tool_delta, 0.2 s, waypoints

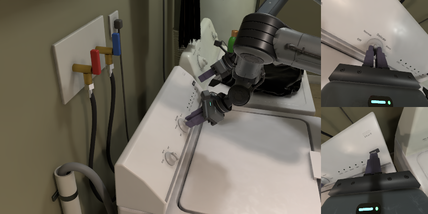R 175 600 1242, -73 65 21, 43 20 88, 0. L 102 630 954, -73 65 21, -1 -31 95, 12. Camera 1668, 0 51 86, 100 0 0

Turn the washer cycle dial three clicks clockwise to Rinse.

R500500499500500500501 L499499500500500551488
